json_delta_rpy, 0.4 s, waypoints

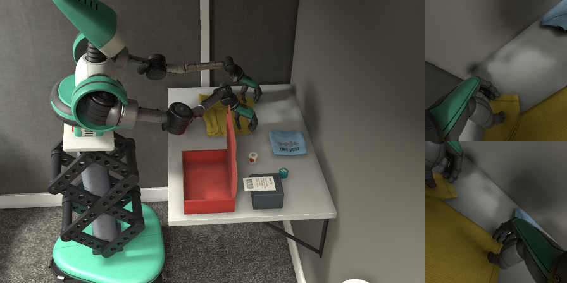R 637 69 16, -1 -1 -100, 100 -5 -1, 30, tips 15 24 125, 21 70 125, 4 69 126, -13 70 121, -28 73 109. L 713 271 16, 1 0 -100, -100 6 -1, 35, tips 15 -22 124, 21 -71 126, 5 -72 125, -13 -72 122, -28 -74 109. Base. Camera 142 -1758 1381, 15 78 -61, 98 -19 0

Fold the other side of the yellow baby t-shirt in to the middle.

{"right": {"position": {"x": -2.2, "y": -0.3, "z": -4.3}, "rotation": {"roll": 0.0, "pitch": 0.1, "yaw": 0.0}, "grip": 0.16, "thumb": {"thumb_x": 0.0, "thumb_y": 6.6, "thumb_z": 0.0}, "index": {"index_x": 0.0, "index_y": -6.9, "index_z": 0.0}, "middle": {"middle_x": 0.0, "middle_y": -10.4, "middle_z": 0.0}, "ring": {"ring_x": 0.0, "ring_y": -7.0, "ring_z": 0.0}, "little": {"little_x": 0.9, "little_y": -8.7, "little_z": 0.0}}, "left": {"position": {"x": -4.6, "y": 0.3, "z": -5.4}, "rotation": {"roll": 0.0, "pitch": 0.5, "yaw": 0.0}, "grip": 0.19, "thumb": {"thumb_x": 0.0, "thumb_y": -8.1, "thumb_z": 0.0}, "index": {"index_x": 0.0, "index_y": 11.6, "index_z": -0.9}, "middle": {"middle_x": -0.1, "middle_y": 8.7, "middle_z": 0.0}, "ring": {"ring_x": 0.0, "ring_y": 8.8, "ring_z": 0.0}, "little": {"little_x": -0.1, "little_y": 8.8, "little_z": 0.0}}, "base": {"forward": 0.1, "left": -0.1, "turn_left": 0.0}}
